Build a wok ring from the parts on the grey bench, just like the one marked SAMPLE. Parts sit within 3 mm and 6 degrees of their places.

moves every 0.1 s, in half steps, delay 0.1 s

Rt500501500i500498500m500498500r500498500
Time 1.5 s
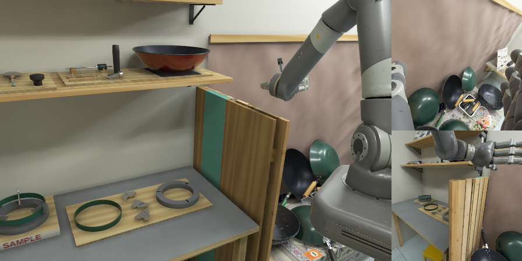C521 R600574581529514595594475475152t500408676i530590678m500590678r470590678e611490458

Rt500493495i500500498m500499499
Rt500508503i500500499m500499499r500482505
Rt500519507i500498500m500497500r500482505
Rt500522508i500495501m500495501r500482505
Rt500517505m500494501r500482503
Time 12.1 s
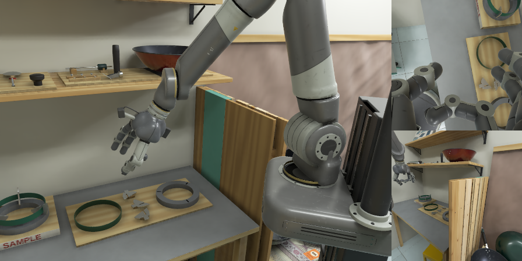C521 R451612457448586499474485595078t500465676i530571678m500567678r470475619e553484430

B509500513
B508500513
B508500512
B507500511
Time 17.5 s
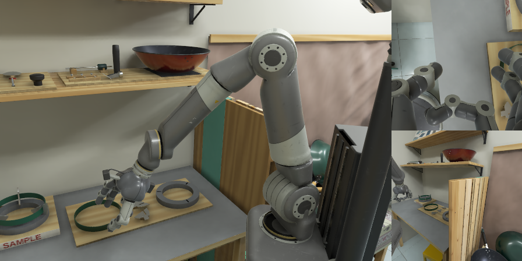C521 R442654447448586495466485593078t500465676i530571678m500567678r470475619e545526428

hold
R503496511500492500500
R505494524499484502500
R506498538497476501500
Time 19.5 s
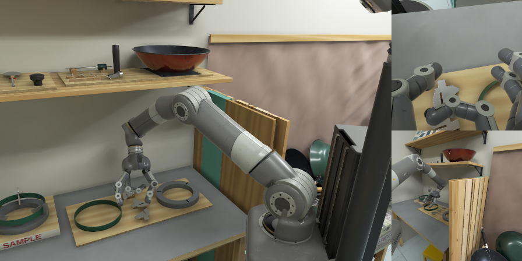C521 R452677507518579442406497467078t500465676i530571678m500567678r470475619e500574481

R508540558499452495500
R506538550500460496500
R504528533502472497500
R502520517502484497500
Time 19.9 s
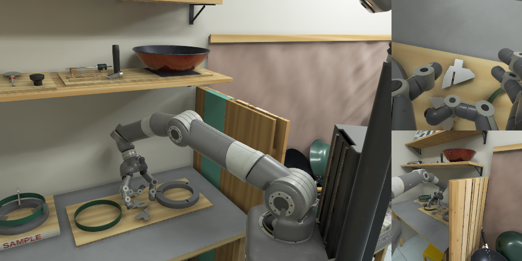C521 R454685520538578450422499438078t500465676i530571678m500567678r470475619e496597489

R500510507501492498500
R501504503
hold
hold
R498500499
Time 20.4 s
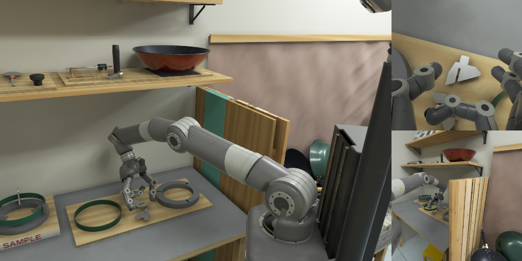C521 R455687521542578453425500434078t500465676i530571678m500567678r470475619e494603490

R499508497
R500516496
R499524497
R500530500
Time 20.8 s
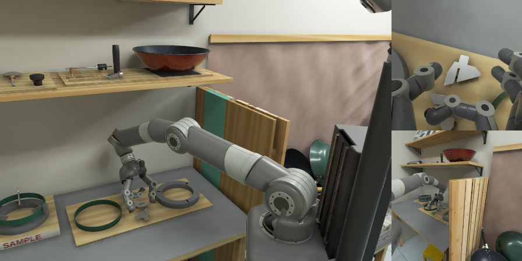C521 R454690521542578453425500434078t500465676i530571678m500567678r470475619e494603490

R500536500
R500538500502500501500
R500530500
R500520500
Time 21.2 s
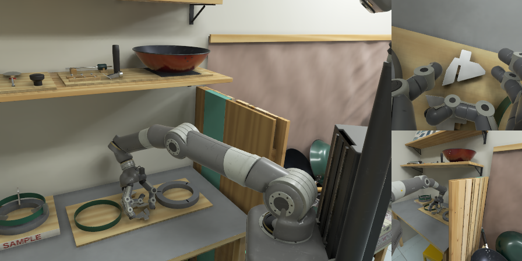C521 R455698521542578453425501434078t500465676i530571678m500567678r470475619e494608491

R499512502
R500506500
hold
hold
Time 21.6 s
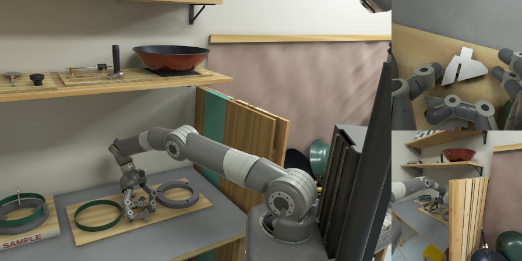C521 R455700521542578453425501434078t500465676i530571678m500567678r470475619e494610491

Rt500506500m500490500
Rm500483501
Rm500483501
R500500500t500503500m500483500
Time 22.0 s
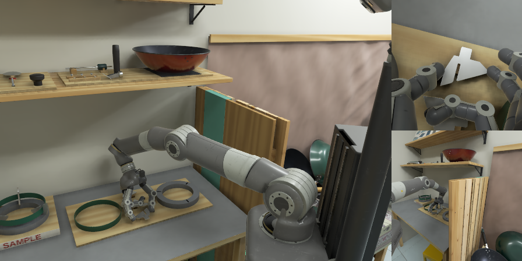C521 R454700521542578453425501434066t500468676i530571678m500558679r470475619e494610491

Rt500506499m500483500
Rt500509497
Rt500513496m500484499
Rt500516495
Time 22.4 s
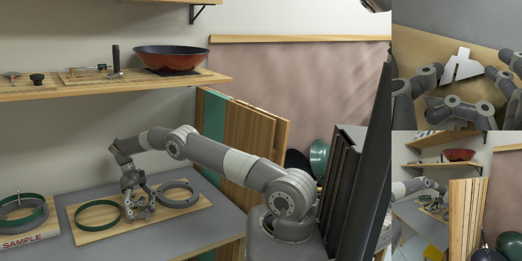C521 R454700521542578453425501434064t500468677i530571678m500555680r470475619e494610491

Rt500518494
Rt500519493
hold
hold
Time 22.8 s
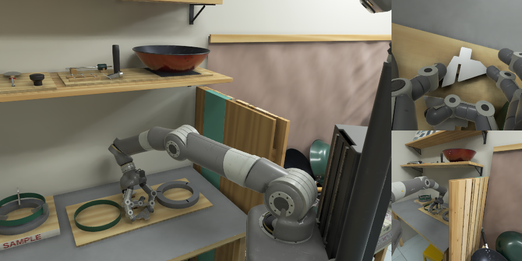C521 R454700521542578453425501434063t500472675i530571678m500558679r470475619e494610491

R500496500
R502490501501502498500
R504482500505502496500
R508472502508504493500
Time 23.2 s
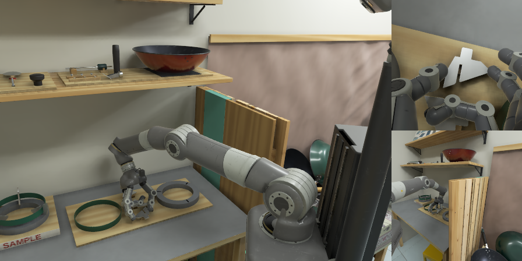C521 R455699521542578454424502435062t500474674i530571678m500560679r470475619e494609491

R519454507520514486500e492442474
R535442511533524475500
R541442512542528471500
R545450514548532470500
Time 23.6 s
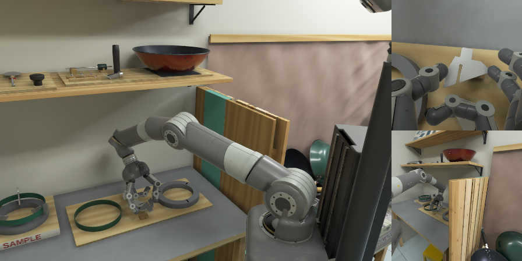C521 R460689523547580463418524448062t500474674i530571678m500560679r470475619e492597485

R548458516552534470500
R548466516553532473500
R548472514555532476500
R549476515558534480500
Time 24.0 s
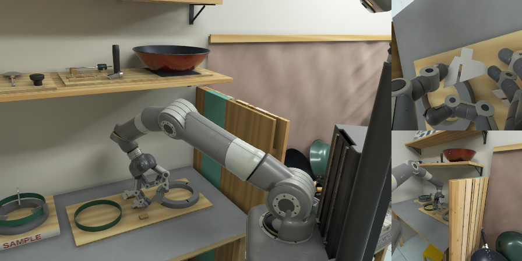C521 R471680527556580481417555486062t500474674i530571678m500560679r470475619e490583473

R548482516558534483500
R548488516559532486500e481486433
R549494515561530487500
R549498515561530491500
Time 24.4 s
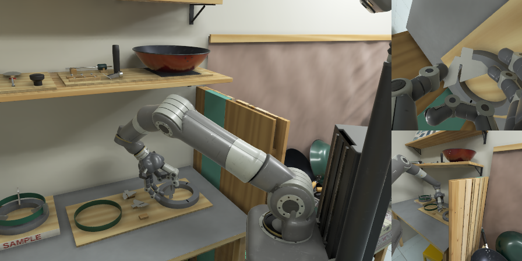C521 R482677531563577501427559533062t500475674i530571678m500560679r470475619e488577460

R550506517563530495500
R548514516564528498500
R544524512559524502500
R538530510551520504500
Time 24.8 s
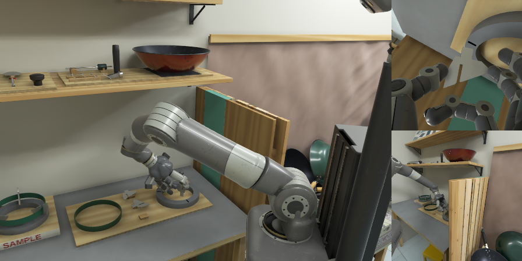C521 R492678535568571519439539569062t500475674i530571678m500560679r470475619e483578445

R527530509533514503500
R513526505516506500500e485532482
R503516502
R502508501503500499500
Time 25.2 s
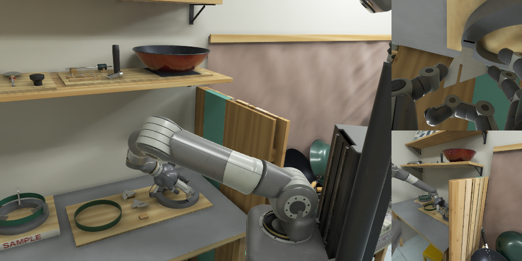C521 R498685537569566530447518583062t500475674i530571678m500560679r470475619e479585438

hold
hold
hold
R500504496504492498500
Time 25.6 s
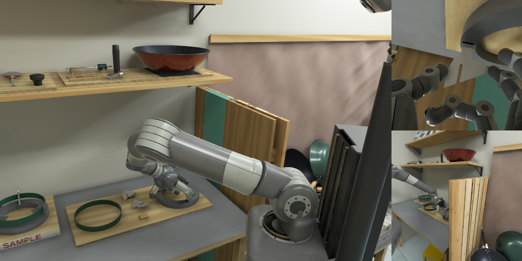C521 R498685537569566530447517583062t500475674i530571678m500560679r470475619e479586438

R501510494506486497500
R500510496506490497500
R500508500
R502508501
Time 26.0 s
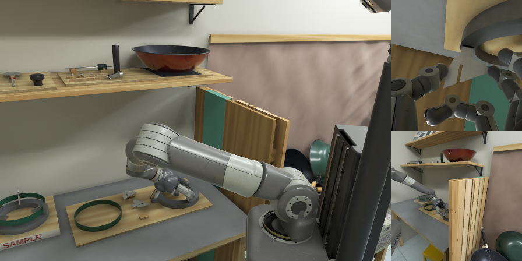C521 R499687536568563537442515580062t500475674i530571678m500560679r470475619e478588433

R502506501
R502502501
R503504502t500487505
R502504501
